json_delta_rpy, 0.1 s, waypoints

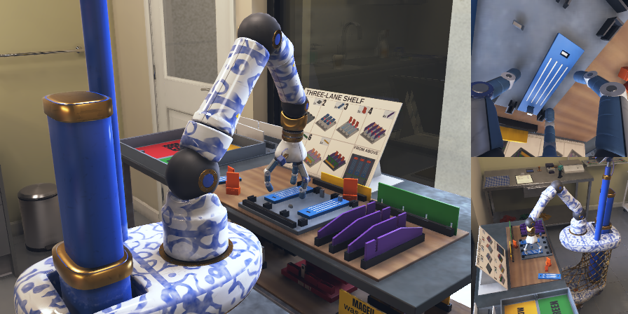R 486 188 47, 0 10 -99, -2 99 10, 92, tips 0 -59 146, 44 26 146, -44 26 147. Base. Camera -420 -849 553, 55 79 -29, 82 -58 -2

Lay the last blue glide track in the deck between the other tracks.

{"arm": {"position": {"x": -5.9, "y": 16.1, "z": 27.2}, "rotation": {"roll": 0.2, "pitch": 0.1, "yaw": 0.1}, "grip": 0.56, "thumb": {"thumb_x": 0.0, "thumb_y": 10.8, "thumb_z": 0.5}, "index": {"index_x": -4.0, "index_y": -2.9, "index_z": 0.0}, "middle": {"middle_x": 4.0, "middle_y": -2.9, "middle_z": 0.0}}, "base": {"forward": 0.1, "left": -0.8, "turn_left": 0.0}}
